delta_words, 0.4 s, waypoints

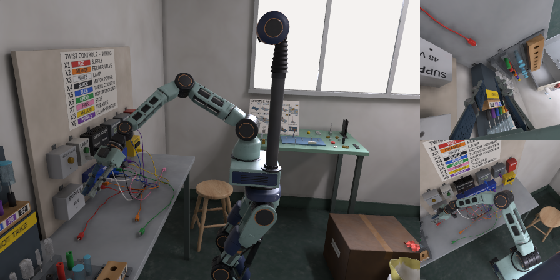R -443 546 1059, -34 64 -69, 89 -1 -45, 27. Base. Camera 744, 1 30 95, 100 -2 0

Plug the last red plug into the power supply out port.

R left 36 down 132 away 4 ccw 4 B500500500
